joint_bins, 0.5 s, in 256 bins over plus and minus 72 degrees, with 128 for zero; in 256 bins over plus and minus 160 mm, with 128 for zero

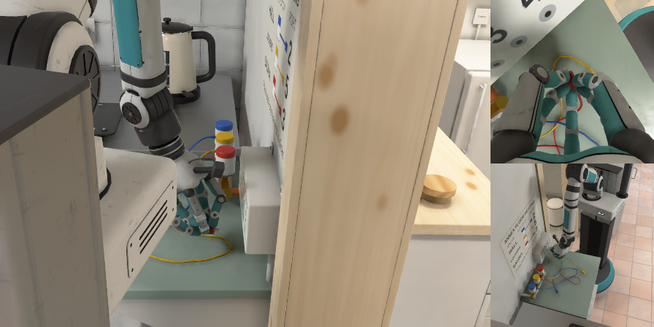R joints -7 47 122 -64 26 -37, 471 -46 60, 4 -40 -92, -26 88 -39, 15, tips 0 -19 146, 12 -3 146, 10 11 146, -9 10 144, -11 -4 146. Torso joints 859. Base. Camera -324 -282 625, 87 18 -46, 23 -97 6

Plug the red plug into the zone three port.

136 135 126 125 113 136 36 128 126 131 131 127 133 130 130 133 126 130 132 125 127 133 128 128 128 128
